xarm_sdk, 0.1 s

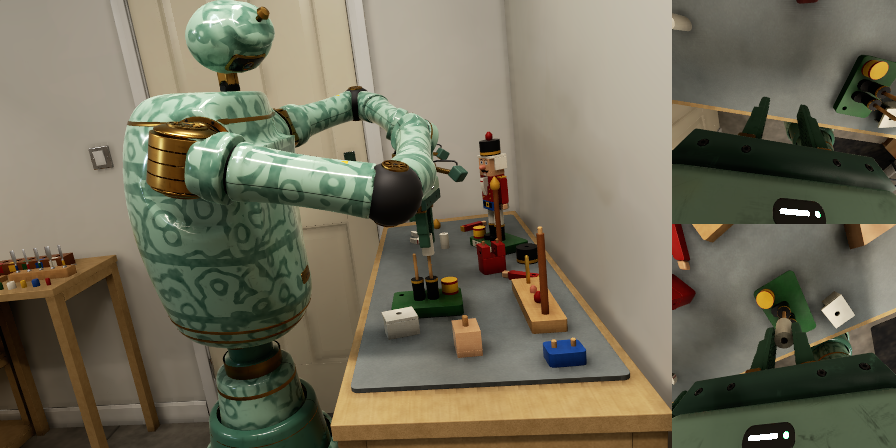R 404 47 961, 0 0 -100, -27 -96 0, 22. L 376 248 969, 0 0 -100, -4 -100 0, 40. Base. Camera 425 -958 1255, -19 95 -23, 97 16 -15
right.set_servo_cartesian([403.7, 47.1, 961.0, -179.8, -0.2, -15.8])
right.set_gripper_position(173)
left.set_servo_cartesian([375.7, 248.2, 968.9, 179.9, 0.0, -2.1])
left.set_gripper_position(306)
base.move(0.0, 0.0, 0.0)

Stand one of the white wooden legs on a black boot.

right.set_servo_cartesian([403.5, 47.2, 946.6, -179.8, -0.2, -15.8])
right.set_gripper_position(2)
left.set_servo_cartesian([375.7, 248.1, 968.9, 179.9, -0.1, -2.0])
base.move(0.0, 0.1, 0.0)
